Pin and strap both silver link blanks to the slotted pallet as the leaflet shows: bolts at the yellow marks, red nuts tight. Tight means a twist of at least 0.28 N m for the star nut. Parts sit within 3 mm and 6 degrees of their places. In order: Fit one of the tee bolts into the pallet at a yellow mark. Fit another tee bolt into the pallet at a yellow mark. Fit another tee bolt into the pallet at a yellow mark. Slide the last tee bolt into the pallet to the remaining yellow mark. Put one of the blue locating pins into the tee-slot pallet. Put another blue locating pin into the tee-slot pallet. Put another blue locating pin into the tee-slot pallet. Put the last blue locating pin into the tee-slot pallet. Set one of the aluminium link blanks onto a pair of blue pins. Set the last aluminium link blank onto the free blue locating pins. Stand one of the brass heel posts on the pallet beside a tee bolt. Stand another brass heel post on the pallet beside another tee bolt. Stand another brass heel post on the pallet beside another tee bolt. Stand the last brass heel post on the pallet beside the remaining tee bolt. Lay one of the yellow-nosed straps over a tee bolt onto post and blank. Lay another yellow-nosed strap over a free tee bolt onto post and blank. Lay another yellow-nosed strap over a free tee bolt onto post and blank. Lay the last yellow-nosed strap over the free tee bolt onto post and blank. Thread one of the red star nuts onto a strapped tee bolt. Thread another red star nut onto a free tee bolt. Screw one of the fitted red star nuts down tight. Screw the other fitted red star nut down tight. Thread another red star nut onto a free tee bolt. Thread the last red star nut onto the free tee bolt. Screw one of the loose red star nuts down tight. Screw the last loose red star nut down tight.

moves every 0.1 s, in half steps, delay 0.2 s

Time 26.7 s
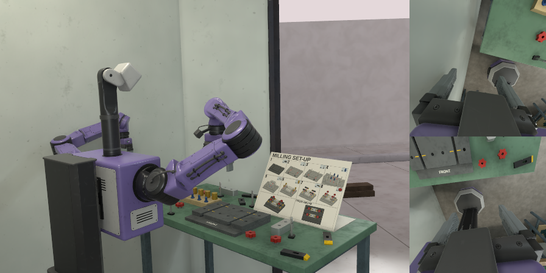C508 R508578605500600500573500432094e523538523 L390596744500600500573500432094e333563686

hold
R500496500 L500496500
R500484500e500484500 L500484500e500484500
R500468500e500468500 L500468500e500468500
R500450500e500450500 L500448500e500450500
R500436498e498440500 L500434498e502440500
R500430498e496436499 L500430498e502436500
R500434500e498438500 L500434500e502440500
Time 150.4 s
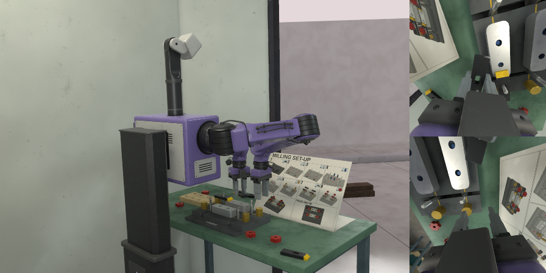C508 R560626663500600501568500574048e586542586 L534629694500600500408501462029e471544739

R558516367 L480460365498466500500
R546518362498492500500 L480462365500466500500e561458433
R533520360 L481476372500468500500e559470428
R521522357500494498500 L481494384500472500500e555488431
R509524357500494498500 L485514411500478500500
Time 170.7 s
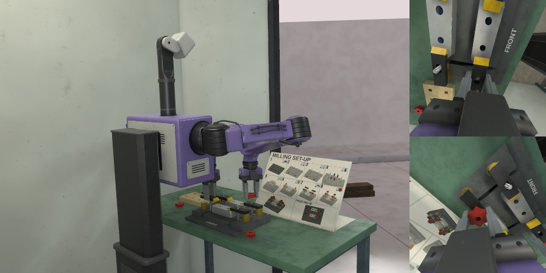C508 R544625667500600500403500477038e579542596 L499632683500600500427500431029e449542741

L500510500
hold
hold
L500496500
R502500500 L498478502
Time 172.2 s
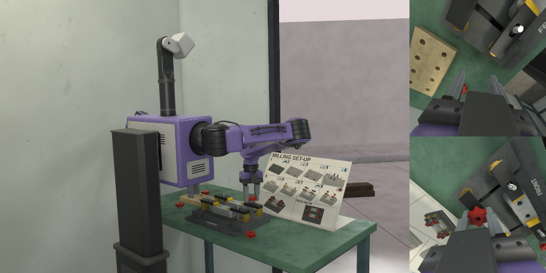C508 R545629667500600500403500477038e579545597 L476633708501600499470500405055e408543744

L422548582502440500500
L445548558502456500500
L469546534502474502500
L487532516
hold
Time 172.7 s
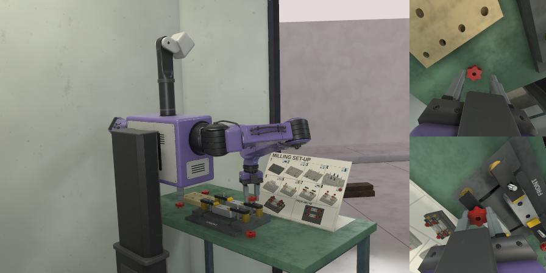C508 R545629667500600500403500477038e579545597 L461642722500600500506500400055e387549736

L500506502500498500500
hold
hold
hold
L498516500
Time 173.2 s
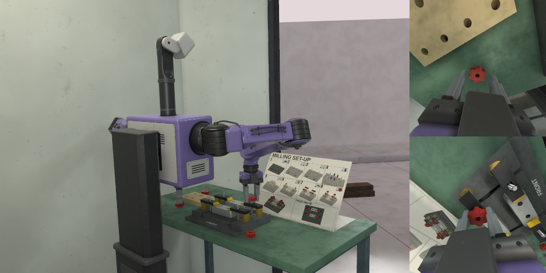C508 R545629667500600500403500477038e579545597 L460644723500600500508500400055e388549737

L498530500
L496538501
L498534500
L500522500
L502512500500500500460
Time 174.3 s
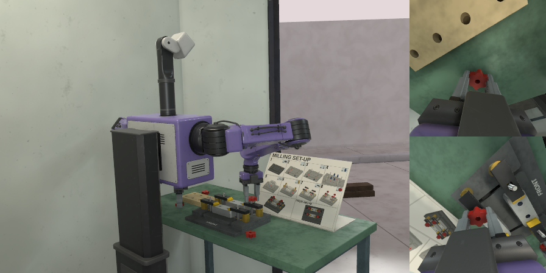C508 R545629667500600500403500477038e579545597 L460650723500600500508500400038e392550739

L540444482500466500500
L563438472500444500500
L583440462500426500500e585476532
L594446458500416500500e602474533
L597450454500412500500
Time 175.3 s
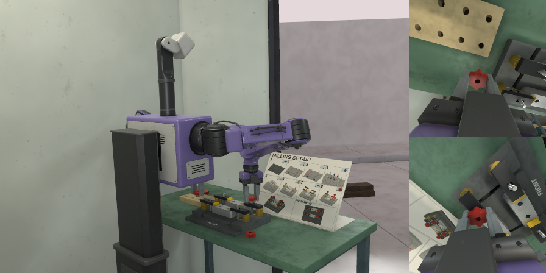C508 R545629667500600500403500477038e579545597 L488631711499600501582501443038e422539746

L599456455498410498500e602464478
L597458454498412498500e600466471
L590470459498418498500e592470468
L579482463500430500500e582478468
L554502474500452500500
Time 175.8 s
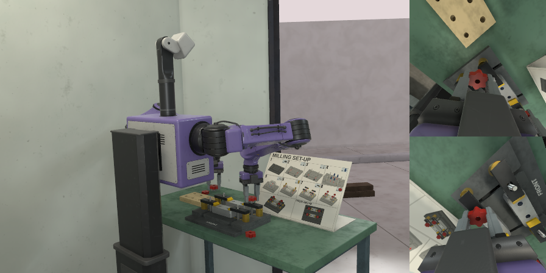C508 R545629667500600500403500477038e579545597 L508623702500600500600500501038e444532741

L532516484500474500500
L513520495
hold
L502506500
hold
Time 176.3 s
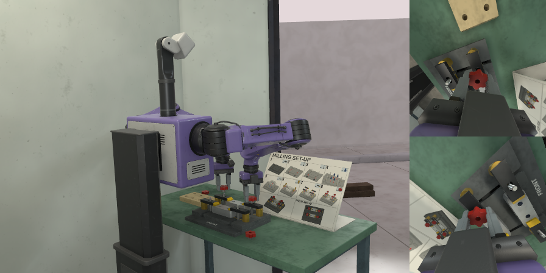C508 R545629667500600500403500477038e579545596 L515624698499600500597500523038e452531738

hold
hold
L500504498
L503506496
L503510496
L502512498
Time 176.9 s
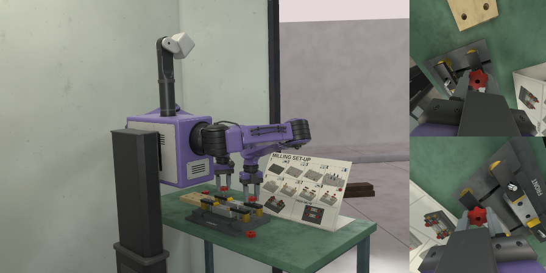C508 R545629667500600500403500477038e579545596 L516625698500600500597500523038e453532738

L500516500
L500516500
L500518500
L502516500
hold
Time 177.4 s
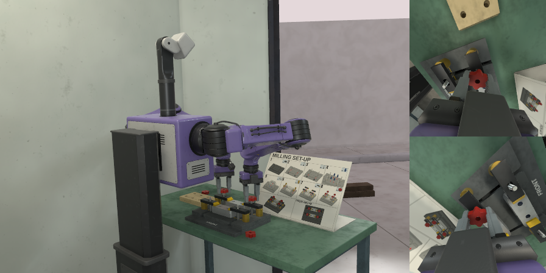C508 R545629667500600500403500477038e579545596 L516628698500600500597500523038e454533738

L500506500
hold
R500504500
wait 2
R500504500500548500500e500500500 L500506500500548500500e492522509
R500504498500598500500 L500506500500596500500
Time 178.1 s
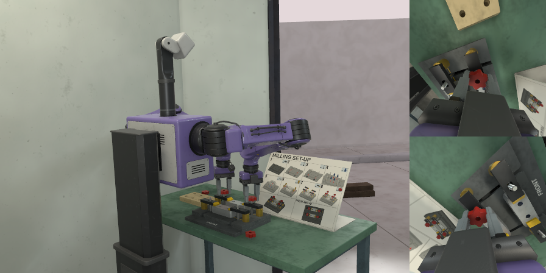C508 R545629667500600500403500477038e579545597 L516629698500600500597500523038e454533738

R500504500500640500500e499484506 L498506500500638500500e485538513
R500504500500654500500 L498506502498652500500e483538513
R500504500500656500500 L498506502500656500500e485540511
R500504500500656500500 L498506502500658502500
R500504500500656500500e496474511 L500506502500658500500e488536508
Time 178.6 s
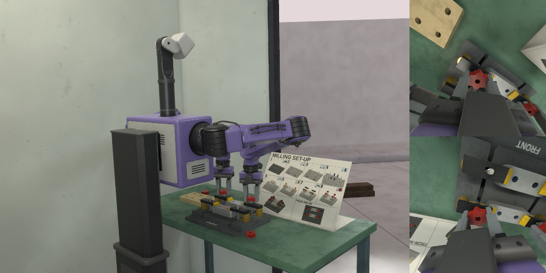C508 R545629667500600500417500556038e579542598 L516629698500600500583500444038e452539740

R500504498500658500500 L500506502500658500500e491536506
R500504498500658500500e493474513 L500506502500658500500e486538507
R498504500498658500500 L500506502500658500500
R498504500498658502500e491472516 L500506502500658500500e489534504
R498504500498658502500 L500506502500658500500
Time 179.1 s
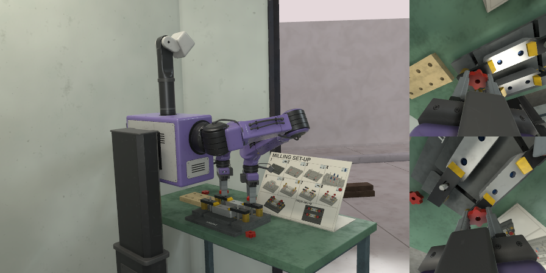C508 R545629667500600501511499599038e577536600 L515629698500600500489500401038e449545741

R498504498500658502500e491474513 L500506500500658500500e491536504
R498504498500656502500 L500506500500658500500
R498504500500656502500e486470518 L500506500500658500500e492534498
R498504500498656502500 L500506500500658500500e492532500
R498504500498658502500 L500506500500658500500
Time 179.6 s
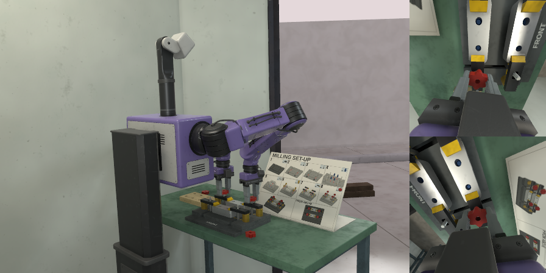C508 R545629667500600501593499536038e575529603 L516629698500600500407500464038e448551742

R498504500500658502500e481464525 L500506500500658502500e494532501
R498504500500658502500 L500506500500658502500
R498504500500656502500e477464524 L500506500500658502500e492532498
R498504500500656502500 L500506500500658500500
R498504500500658502500e470460529 L500506500500656500500e492530498
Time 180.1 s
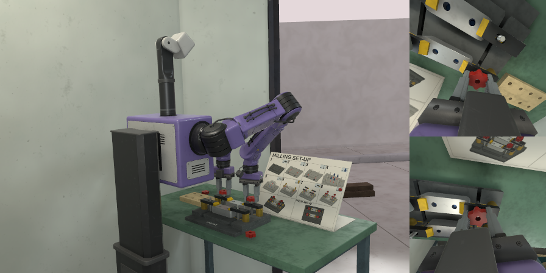C508 R545629667500600500575500434038e571521608 L516629698500600500425500566038e446556742

R498504500500658502500 L500506500500656500500
R498504500500650502500e463462531 L500506500500650502500e495528497
R498504500500608500500 L500506500500610502500
R498504500500562500518 L500506500500562500518
L498506500500524500500
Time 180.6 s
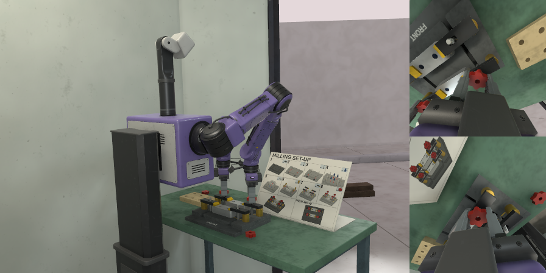C508 R545629667500600500481500402038e563512614 L516629698500600500519500598038e445561741

L500502500
hold
hold
R500500500
hold
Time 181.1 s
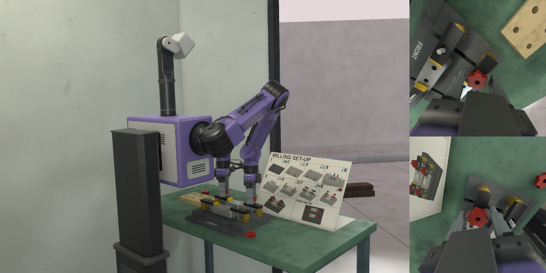C508 R545630667500600500471500404056e562511615 L516630698500600500529500596056e445561741

L500500500
hold
hold
R500498498500450500500e520518484 L498498498500452500500e502494500
R500496498500402500500 L498498500500402500500
R500496498500362502500e542542462 L498498500500362500500e505480503
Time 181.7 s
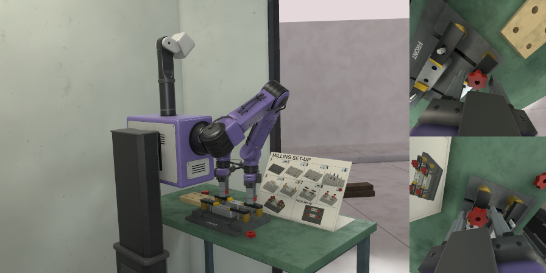C508 R545630667500600500471500404056e563512615 L516630698500600500529500596056e445561741

R500496500500348500500e540546463 L500496500500348500500
R500498500500346500500 L500498498500346500500
R500498502502344500500e533546470 L500498500500344500500e508476502
R500500500500344500500 L498500500500344500500
R500500500500344500500e526544475 L500500500500344500500e508478502
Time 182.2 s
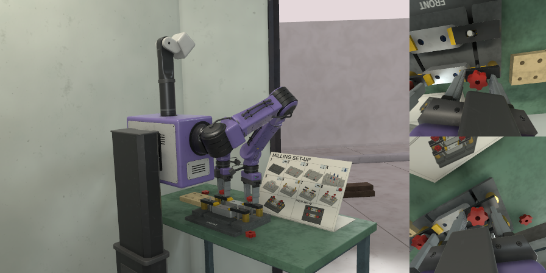C508 R545629667500600500561500421056e570520608 L516629698500600500440500580056e446556742

R500500500500344500500 L500500500500344500500
R500500500500346500500e521544476 L500500500500344500500e508478500
R500500500500344500500 L500498500500344500500
R500500500502344500500e517540479 L500500500500344500500e510478500
R500500500502344500500 L500500500500344500500
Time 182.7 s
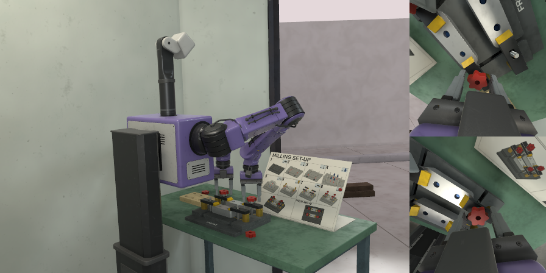C508 R545629667500600500599500517056e575529603 L516629698500600500401500483056e448551742

R500500500502344500500e512536482 L500500500500344500500e509478498
R500500500500344500500 L500500500500344500500
R500500500500344500500e509536486 L500500500500344500500e509476498
R500500500500346498500 L498500500500344500500
R500500500502344500500e508534481 L498500500500344500500e511474496
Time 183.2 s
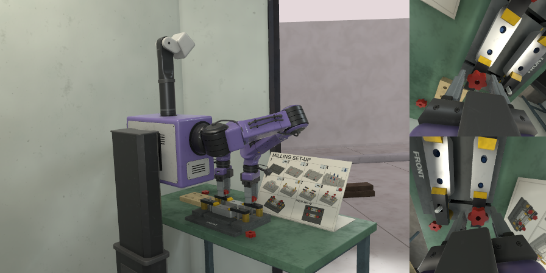C508 R545629667499600500530500595056e577535600 L516629698500600500469500405056e450546741

R500500500502344500500 L500498500500344500500
R500500498502344500500e507532487 L500500500500344500500e507472493
R500500500500344500500 L500498500500344500500
R500500500500344500500e504530489 L500500500500344500500e510468492
R500500500500344500500 L500498500500344500500e512470490
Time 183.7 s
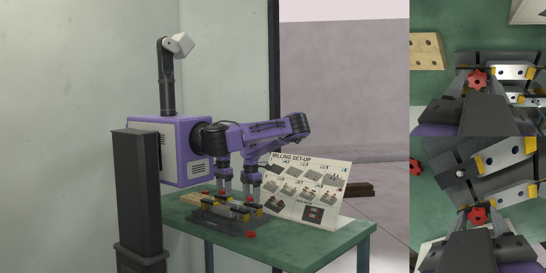C508 R545629667500600500429500571056e579541597 L516629698500600500571500429056e452539740

R500500500502352500500 L500500500500352500500
R500500500502394500500 L500500500500392498500
R500500500502440500460 L500500500500440498460
R500500500500478500460 L500500500500478500460
R500500500500496500461 L498500500500496500460
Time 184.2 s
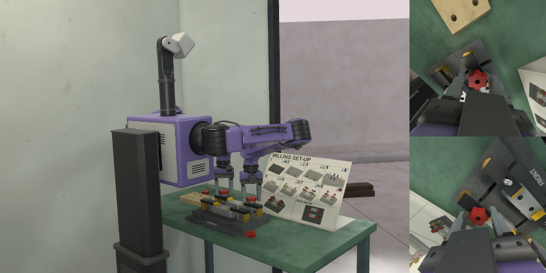C508 R545629667500600500402500481054e579545596 L516629698500600500598500519056e454533738

L500500500
hold
hold
L500500500500500500460
hold
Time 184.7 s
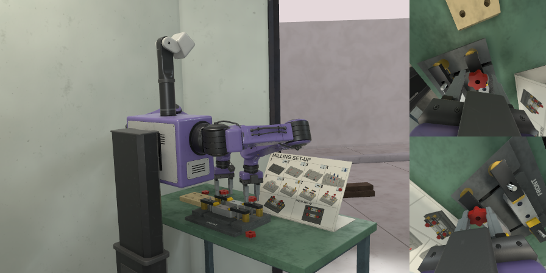C508 R545629667500600500403500477038e579545596 L516629698500600500597500523038e454533738

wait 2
R498500500500548500500e500498502 L500500500500548500500e493518507
R498500500500596500500 L500500500500598500500
R498500500500638500500e498482508 L500500500500640500500e485538513
R500500500498652500500 L500500500500652500500
R500500500498654500500e496476509 L500500500500654500500e485536513
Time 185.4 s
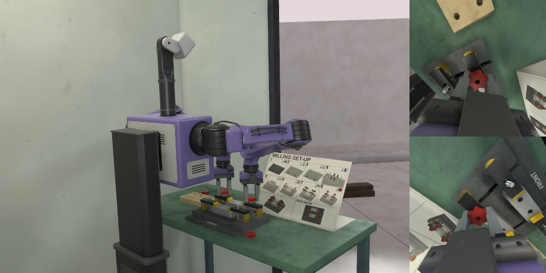C508 R545629667500600500400500506038e579544596 L516629698500600500600500494038e453536739

R500500500498656500500 L500500500500656500500e486536509
R500500500500656500500 L500500500500656500500
R500500498500656500500e494472511 L500500500500656500500e490534510
R500500498500656500500 L500500498500656502500
R500500498498656500500e493470515 L500500498500656502500e489534506
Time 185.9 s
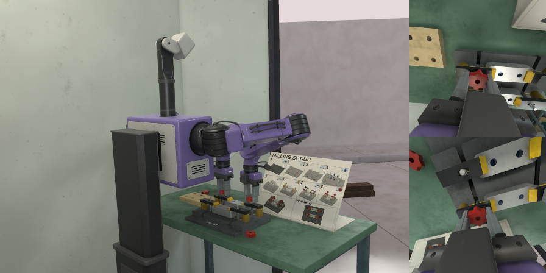C508 R545629667500600500458500591038e578539598 L516629698500600500541500409038e451543741

R500500500498656502500 L500500498500656500500
R500500500498656502500e491472516 L500500498498656500500e487534505
R498500498498656502500 L500500500498656500500
R498500498500656500500e489468516 L500500498498656500500e489530502
R498500498500656500500 L500500498500656500500e489532502
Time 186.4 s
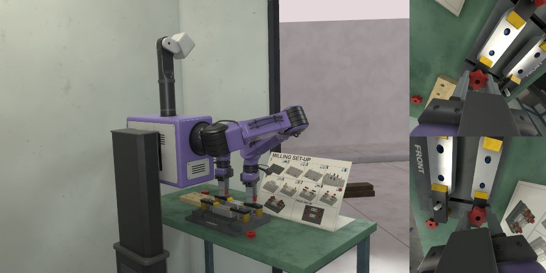C508 R545629667500600500561500579038e576532602 L516629698500600500438500421038e449549741

R498500498500656500500 L498500498500656500500
R498500500500656502500e483464521 L498500498500656500500e491528502
R498500500500656502500 L498500500498656500500
R498500500500656502500e479464522 L500500500498656500500e492528500
R498500500500656502500 L500500500500656500500
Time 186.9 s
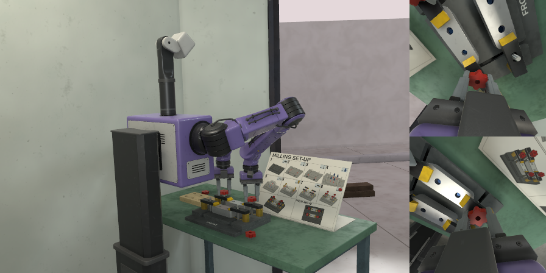C508 R545629667500600500598500482038e573524606 L516629698500600500402500518038e447554742

R498500500500656502500e474462525 L500500500500656500500e494528501
R498500500500656500500 L500500500500656500500
R498500500500656500500e466460528 L498500500500656500500e491528496
R498500500500648500500 L498500500500648500500
R500500500500608500500 L498500500500608500500
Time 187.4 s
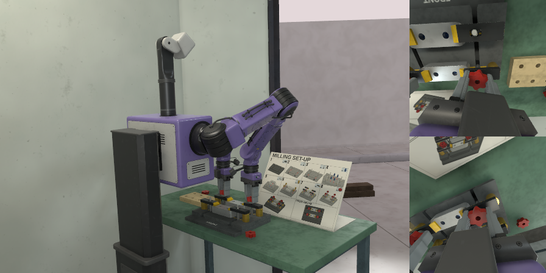C508 R545629667500600500529500404038e567516611 L516630698500600500471500596038e446559741

R500500500500562500518 L500500500500562500518
hold
hold
hold
hold
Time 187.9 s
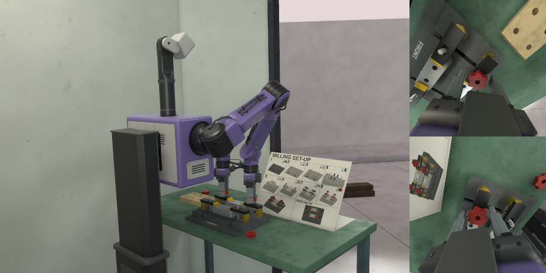C508 R545629667500600500471500404056e563512615 L516630698500600500529500596056e445561741

hold
R500500500500450500500e520518484 L500498500500450500500e500500500
R500500500500402500500 L500498498500402500500
R500500498500360500500e542546464 L500500498500362500500e504484499
R500500498502348500500 L500500498500348500500
R500500498500346502500e538550465 L500502500500344500500e506480499
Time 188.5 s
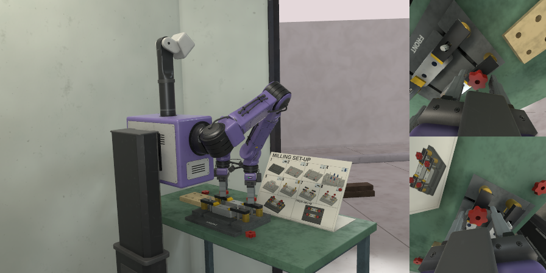C508 R545629667500600500501500400056e566515612 L516629698500600500499500600056e446560741

R500500500500346500500 L500500500500344500500
R500500500500344500500e528546473 L498500500500344500500e506480501
R500500500500344500500 L500498500500344500500
R500500500500344500500e521544476 L500500500500344500500e505478497
R500500500502344500500 L500500500500344500500
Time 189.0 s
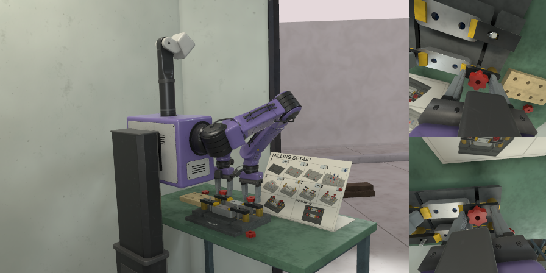C508 R545629667500600500589500454056e573524606 L516630698500600500411500546056e447555742

R500502500502344500500e517542479 L500500500500344500500e507478497
R500500500500344500500 L500498500500344500500
R500500500500344500500e514538482 L500500500500344500500e510476500
R502500500500344500500 L500500500500344500500e509476498
R500500500500346500500 L498500500500344500500
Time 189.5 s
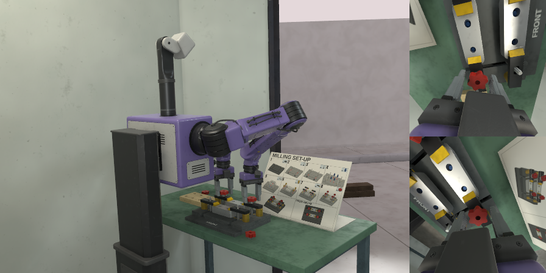C508 R545629667500600500582500557056e576532602 L516630698500600500418500443056e449549741

R500500500502346500500e509530484 L500500500500344500500e507474493
R500500500502344500500 L500498500500344500500
R498500500502344500500e507532485 L500500500500344500500e509474496
R500500500500344500500 L500498500500344500500
R500500500500344500500e505530485 L498500500500344500500e511474494
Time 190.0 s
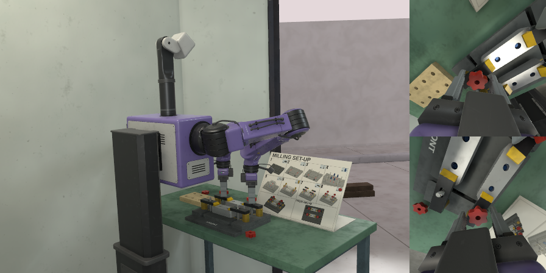C508 R545629667499600500487500599056e578538599 L516630698500600500513500401056e451543741

R500500500502344500500 L500500500500346500500
R500500500502344500500e505530487 L500500500500346500500e510470492
R500500500502344500500 L500500500500344500500e512468490
R500500500500352500500 L500498500500352500500
R500500500500392500500 L498498500500392498500
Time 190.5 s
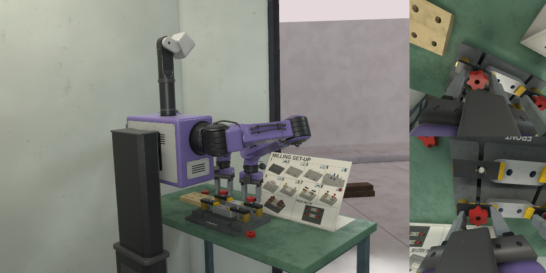C508 R545629667500600500406500534056e579544596 L516630698500600500594500465056e453537739

R500500500500440500460 L500500500500440498460e503488496
R500500500502478500460 L498500500500478500460
R498500500500496500460 L500500500500496500460
L500500500500500500490
L500500500500500500490
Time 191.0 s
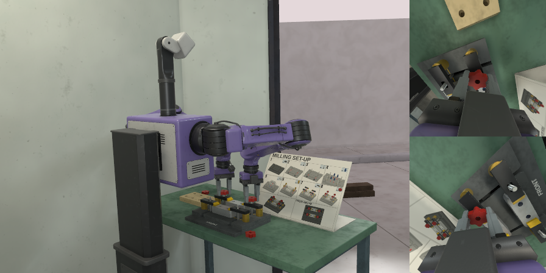C508 R545629667500600500403500476038e579546596 L516630698500600500597500523038e454534738

L500500500500500500490
hold
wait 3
R500500500500548500500e500500500 L500500500500548500500
R500500500500596500500 L500500500500598500500
R500500500500638500500e502484502 L500500500500640500500e485530511
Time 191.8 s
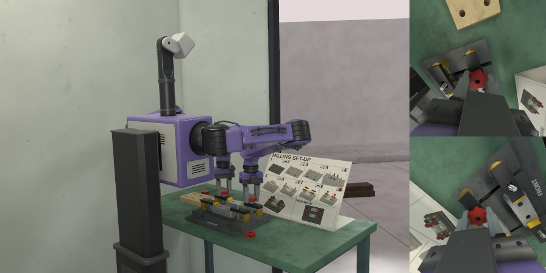C508 R545629667500600500403500477038e579545596 L516630698500600500597500523038e454535738

R500500500500652500500 L500500500500652500500e485534511
R500500500500656500500 L500500500500654500500e485538511
R500500500500656500500 L500500500500656500500
R500500500500656500500e495470513 L500500500500656500500e489534506
R500500500500656500500 L500500500500656500500
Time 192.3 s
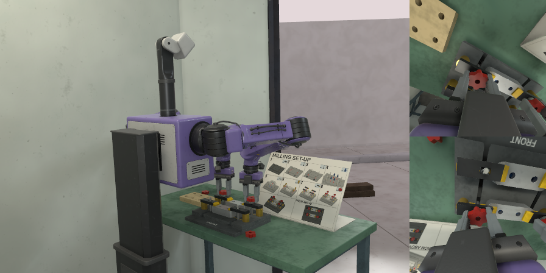C508 R545629667500600500424500565038e579542597 L516630698500600500576500435038e451541740

R502500500500656500500e493472513 L500500500500656500500e489534506
R502500500498656500500 L502500500500656500500
R502500500498656500500e493472513 L502500498500656500500e491534506
R502500500498656500500 L502500498500656500500
R500500500498656498500e491470514 L502500498498656500500e489534502
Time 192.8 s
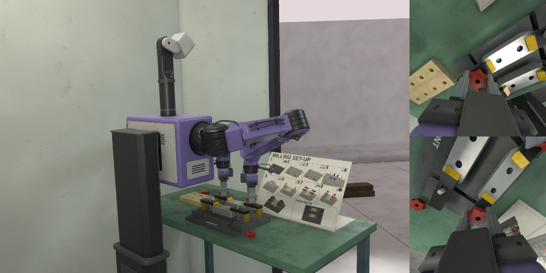C508 R545629667499600500522500597038e577535600 L516630698500600500477500403038e450547741

R500500498498656498500 L500500498498656500500
R500500498498656498500e488466518 L500500498498656500500e489532504
R500500498500656500500 L500500498498656500500
R500500498500656500500e484464519 L500500498498656500500e490530500
R500500498498656500500 L500500498498656500500
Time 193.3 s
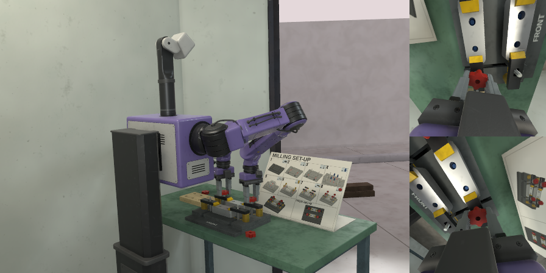C508 R545630667500600500597500525038e575529603 L516630698500600500403500475038e448552742

R500500498498656500500e479462522 L500500498498656500500e490530500
R500500498498656500500 L500500498498656500500
R500500498498656500500e474460525 L500500498500656500500e490530498
R500500498500656500500 L500500498500656500500
R500500498500656500500e467458530 L498500498498656500500e490528498
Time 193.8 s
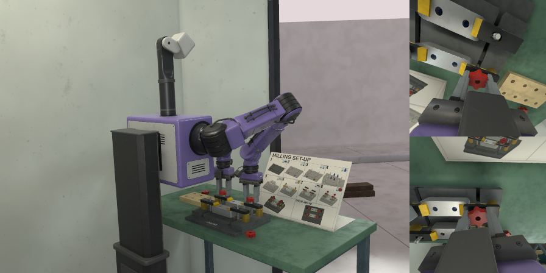C508 R545630667500600500567500426038e570520608 L516630698500600500433500574038e447557741

R498500498498648500500 L498500498498648500500
R500500498498608500500 L498500500498608500500
R500500500498560500518 L500500500500562500518
R500500498500522500500
hold
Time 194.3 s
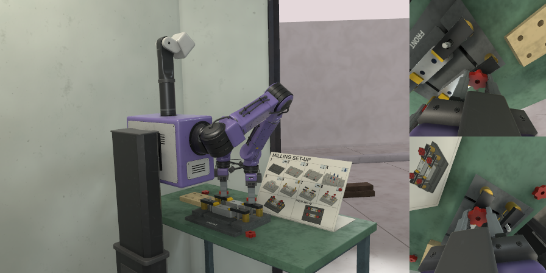C508 R545630667500600500476500403038e564513614 L516630698500600500523500597043e445561741

L500500498
hold
hold
hold
R498500502500452500500e517520487 L500498500500452500500e500500500
